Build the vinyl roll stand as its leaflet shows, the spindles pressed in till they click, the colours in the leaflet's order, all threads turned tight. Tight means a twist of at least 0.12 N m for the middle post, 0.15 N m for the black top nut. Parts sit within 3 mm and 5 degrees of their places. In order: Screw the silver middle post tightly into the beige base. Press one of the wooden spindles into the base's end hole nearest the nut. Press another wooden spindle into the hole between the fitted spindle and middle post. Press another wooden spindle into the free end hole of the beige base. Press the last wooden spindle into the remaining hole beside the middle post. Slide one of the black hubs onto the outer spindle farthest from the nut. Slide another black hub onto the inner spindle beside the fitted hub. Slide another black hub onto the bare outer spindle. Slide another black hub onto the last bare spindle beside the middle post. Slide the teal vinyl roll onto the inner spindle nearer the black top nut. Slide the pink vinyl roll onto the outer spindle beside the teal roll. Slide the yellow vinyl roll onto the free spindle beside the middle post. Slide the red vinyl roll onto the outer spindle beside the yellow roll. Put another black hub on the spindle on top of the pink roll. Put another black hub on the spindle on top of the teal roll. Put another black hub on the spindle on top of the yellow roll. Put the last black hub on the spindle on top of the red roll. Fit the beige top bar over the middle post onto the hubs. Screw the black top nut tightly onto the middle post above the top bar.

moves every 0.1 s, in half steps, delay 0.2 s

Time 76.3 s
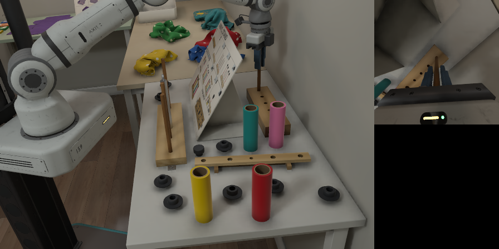C532 R553623535500600500562500578014e472539497

R500496500
R500468500
R500434500
R496404498500498498500
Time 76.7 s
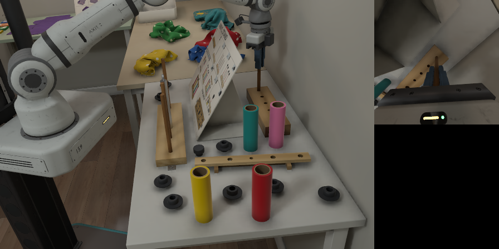C532 R553623535499600500562500578011e472539497

R493392493500496498500
R480380480500490500500
R466368465500484502500
R453358454500480500500
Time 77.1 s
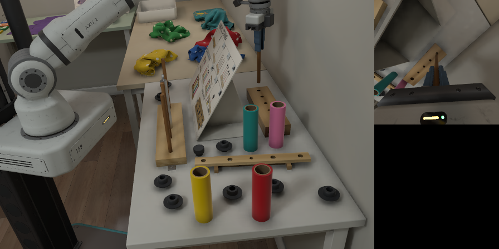C532 R553604534500600500561499579011e469533496

R451356453498480500500
R449358451498478500500
R447362451498478502500
R437374450500476502500
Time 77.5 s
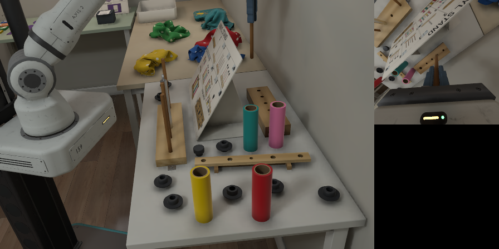C532 R544576525501600500550499587011e459516490

R427394453500476502500
R416446462500476500500
R409498471498478500500
R399552476498480500500
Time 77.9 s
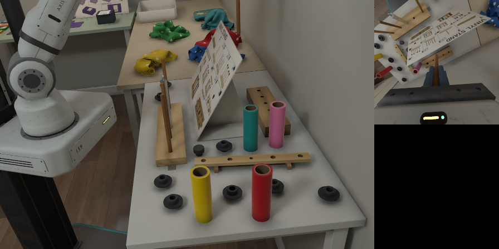C532 R531552515500600501534499594011e446502482

R391584479500480502500
R387604479500478502500
R388612483500480502500
R392616485500480500500
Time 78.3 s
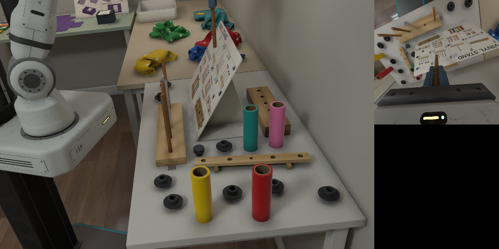C532 R510564510500600501520499598011e427489476

R394616482500482500500
R394616482500480502500
R396614484500482502500
R410606487500484502500
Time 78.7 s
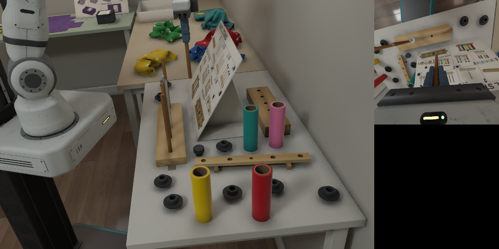C532 R489587506501600501507499600011e415484472

R427592489500488500500
R455572492500492500500
R478552496500496500500
R492532499
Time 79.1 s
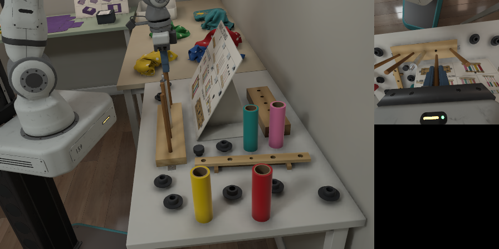C532 R471607503500600501496499600011e412484472

R498518500
hold
R500502500
hold
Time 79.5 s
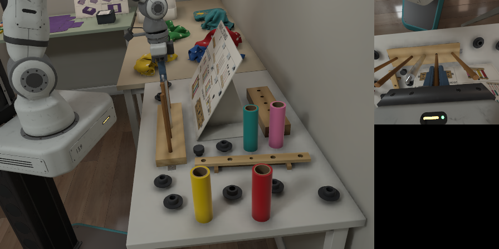C532 R470613503500600501495499600011e415485474

hold
R500502500
R500506500
R502510500
R502512500
R502512500
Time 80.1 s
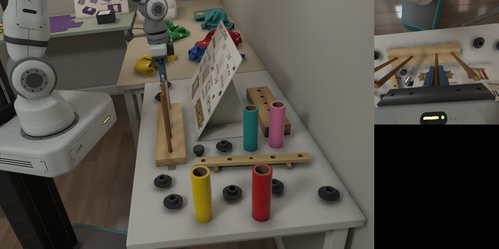C532 R470614503500600501495499600011e416485474

R500512500498500502500
R500512500
R500512502
R500512500
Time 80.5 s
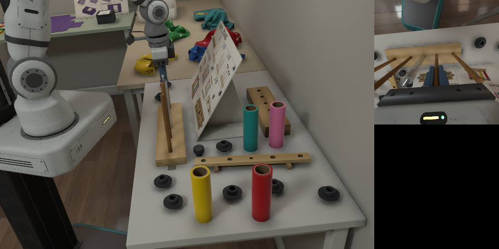C532 R470617503500600500495500600011e418486475

R500512500
R500512500
R500516500
R500522500
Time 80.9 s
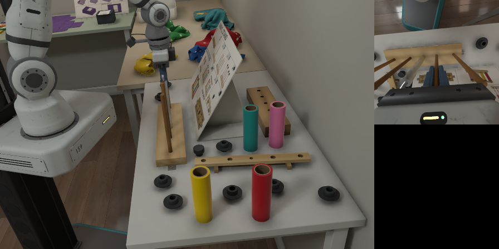C532 R470619503499600500495500600011e420486476

R500526500
R502500500
hold
R500500500
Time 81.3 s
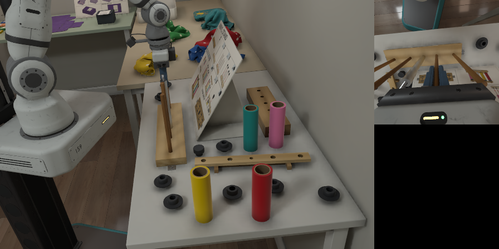C532 R470619503499600500495500600011e420487477

hold
hold
hold
R500498500
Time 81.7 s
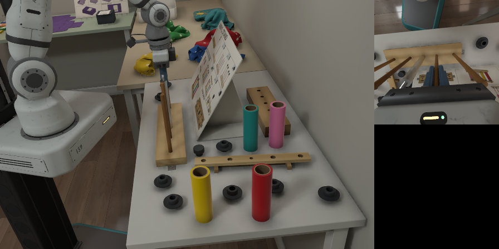C532 R470619503500600500495500600011e420487476

R500496500
hold
hold
hold
R500492500
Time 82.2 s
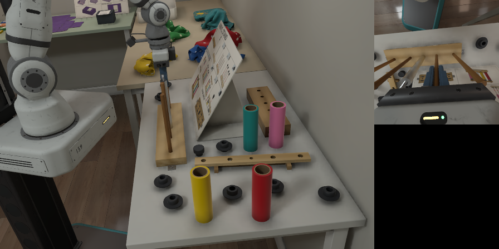C532 R470618503499600500495500600011e419486476

R498486500
R498484500
R500488500
hold
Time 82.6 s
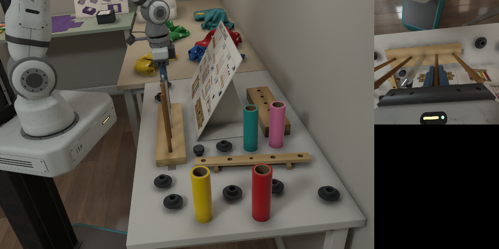C532 R470616503499600500495500600011e418486476

hold
hold
R498502500
R498508498502500498500
R500512498
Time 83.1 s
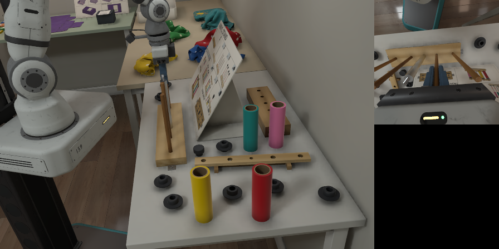C532 R470615503499600500495500600011e417486475

R500512498
R500512500
R500512502
R500512500
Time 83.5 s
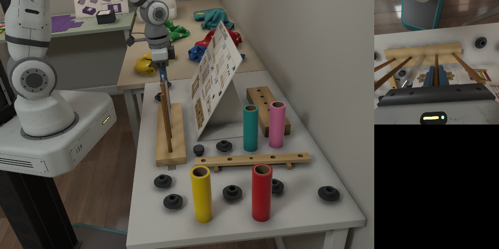C532 R470618503500600501495499600011e418486476

R500512500
R500512500
R500512500
R500512500
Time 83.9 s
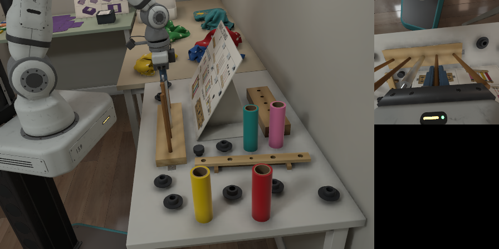C532 R470620503500600501495499600011e420487476

R500512500
R500512500
R500512500
R498514500
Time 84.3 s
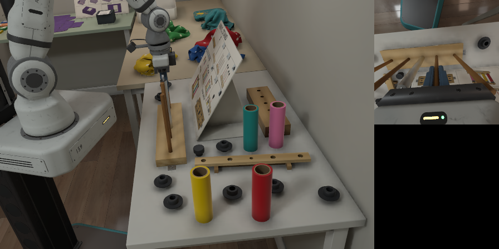C532 R470623503500600501495499600011e422488478

R500518500
R500524500
R500500500500500500500
hold
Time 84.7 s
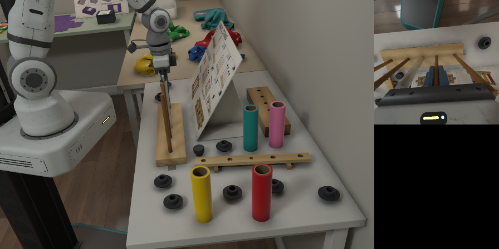C532 R470623503500600500495500600011e423488478

hold
hold
hold
hold
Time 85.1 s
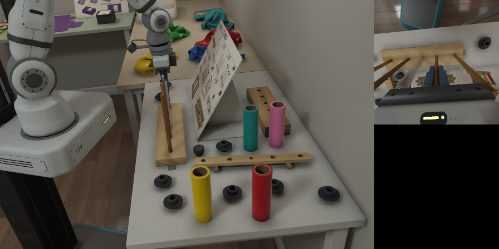C532 R470623503500600500495500600011e423488478

R498500500
R498498500
R498496500
hold
hold
R498500500
hold
hold
hold
R500500500
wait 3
R500500500500500500519
hold
hold
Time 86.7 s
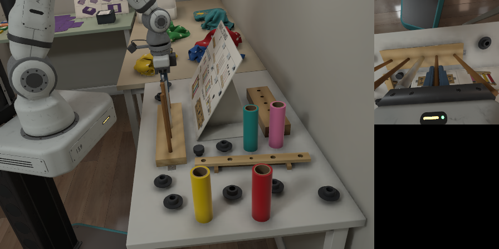C532 R470623503500600500495500600011e423488478

hold
hold
hold
R498492500
R498460500
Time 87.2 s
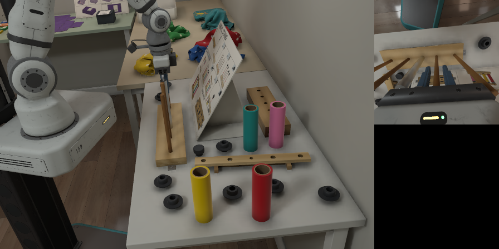C532 R470623503500600500495500600030e423488478

R498422498
R498392500502500498500
R497386506502500496536
R494404525501500490500
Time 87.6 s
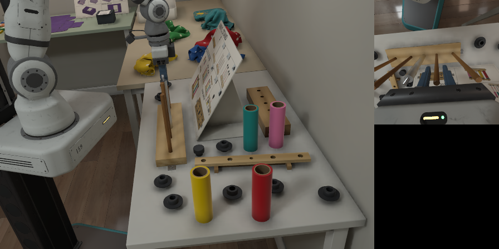C532 R470613503500600500495500600030e417485475

R489430547500500482500
R484450578499502470500
R480460602500502462500
R477474611502502460500
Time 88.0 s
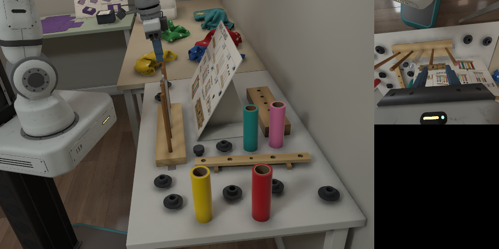C532 R469595509509600501495499600050e402481468

R477486607502502464500
R478496603503502466500
R480502600503500468500
R480506597503500468500
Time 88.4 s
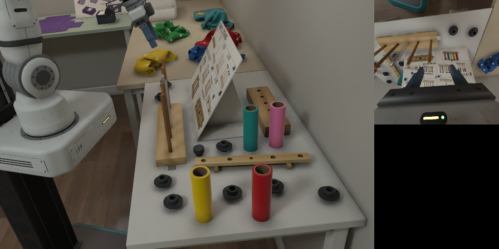C532 R464590530536593501497500600066e396481469

R481510588503502470500
R485510568502502476500
R490508545502502484500
R496504520
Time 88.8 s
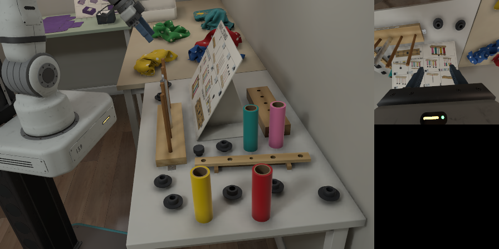C532 R459592549555583502497500600066e398483481

hold
hold
hold
hold
R500506500e500506500
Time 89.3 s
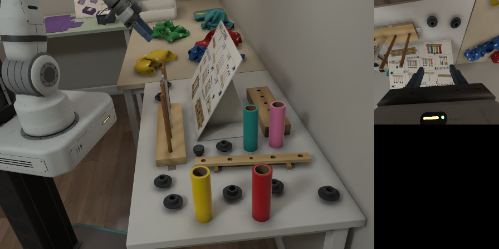C532 R458592553559581502498499600066e398484486

R500516500e500516500
R500530500e500530500
R500540500e500540500
R500550500e500546502
R500556500e503548506
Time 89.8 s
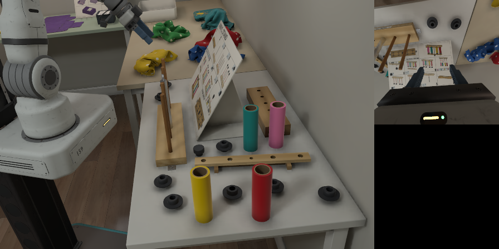C532 R458596553559581502498499600066e398487486

R500552498e502546504
R500546498e500544502
R500542500e500544500
R500546500e500546500
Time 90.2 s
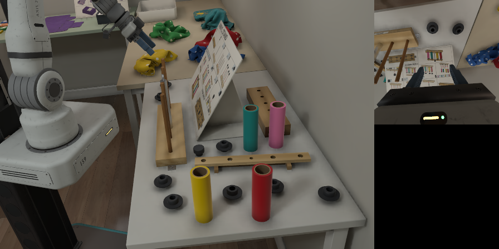C532 R458606553559581502498499600066e399496487

R500546500e500546500
R500544498e500544498
R500542500e500544500
R500544500e500544500
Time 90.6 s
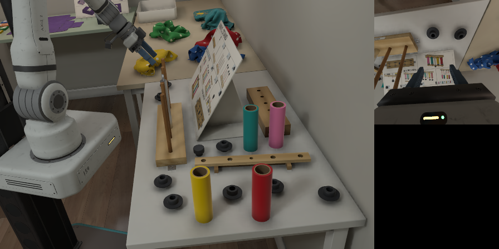C532 R458615553559581502498499600066e399506487

R500542500e500544500
R500542500e500544498
R500544500e500544500
R500544500e500544500
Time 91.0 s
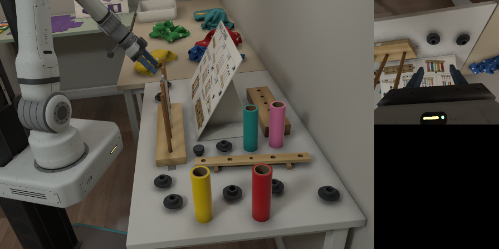C532 R458624553559581502498499600066e399514487

R500542500e500544500
R500542500e500544498
R500544500e500544500
R500542500e500544498
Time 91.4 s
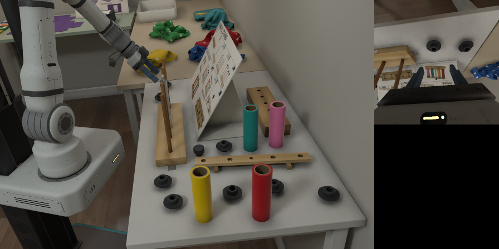C532 R458633553559581502498499600066e399523487

R500534500e497542492
R500520500e497532492
R500508500
hold
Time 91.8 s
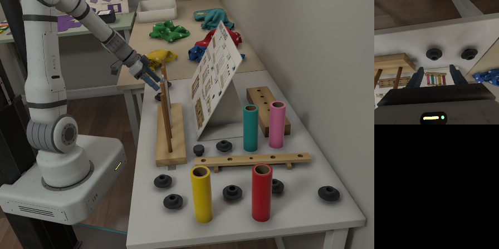C532 R458641553559581502498499600066e399532487

hold
R504532496
R507560491498500500500
R505568493
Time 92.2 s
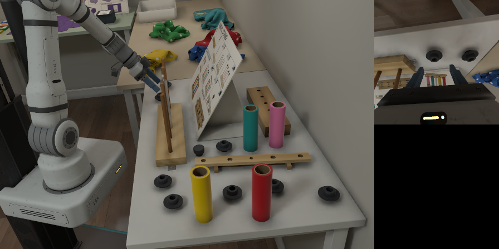C532 R458642553559581502498499600066e398534486

R502550498498500500479
R500528498
hold
hold
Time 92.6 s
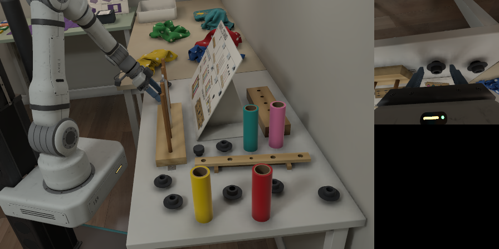C532 R459653552559581501498500600066e402537493

hold
hold
R500494500
R500468498500500500495
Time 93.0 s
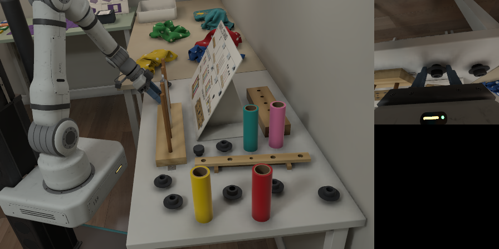C532 R459655552559581501498500600048e402537494

R502436496
R506398481502498500500
R511374469
R512360459500498500500
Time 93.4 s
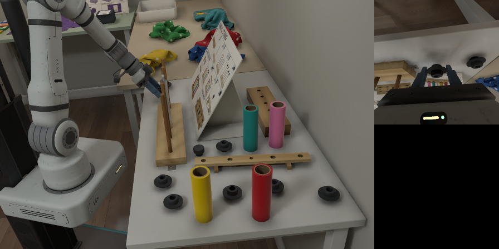C532 R460646551559581501498500600048e400535490

R512358457
R515358452
R519362444
R523376431498498500500
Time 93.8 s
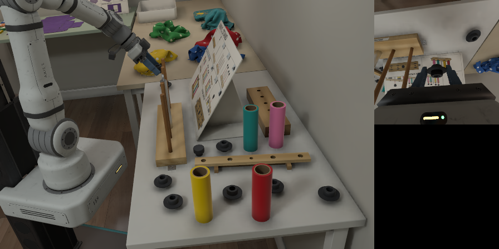C532 R462619543559581503496500600048e392530469

R526396421
R524432421
R521468434
R514504456
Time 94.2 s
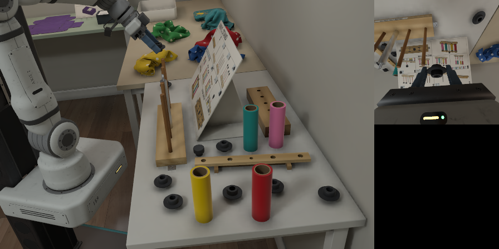C532 R467595529558581503495500600048e383530453

R508524477
R503526494
R502518498
R500508500
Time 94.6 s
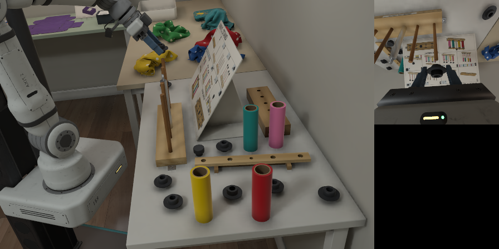C532 R470596521559581503495500600048e379531448

R500504500
hold
hold
hold
R500506502
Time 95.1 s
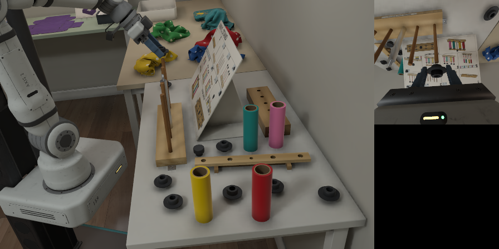C532 R470597521559581503495500600048e379531448

R500516502
R498526502
R498528500
R500544500
R500572502
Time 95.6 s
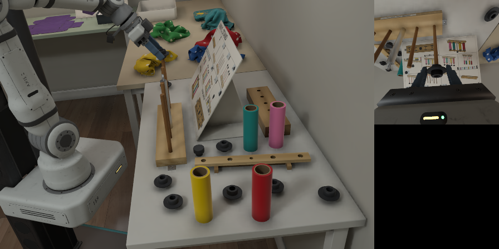C532 R470600522559581503495500600048e379531449

R500596502
R500606502502498500500
R500608500
R498610500
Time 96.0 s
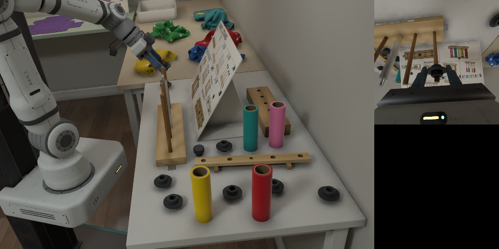C532 R470613522559581502495500600048e382530453

R498606502
R498600502
R498582502
R500556500
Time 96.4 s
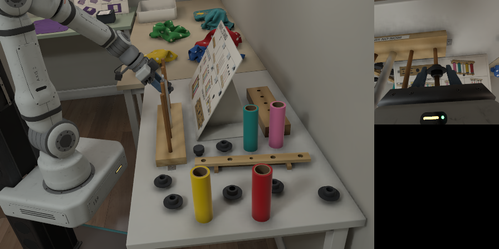C532 R470635522559581503495500600048e390530462

R500530500
R500512500
hold
hold
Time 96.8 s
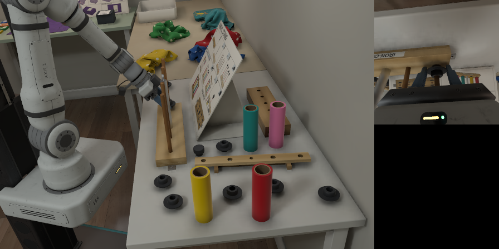C532 R470648522559581503495500600048e397531471

R500498502500500500512
hold
hold
hold
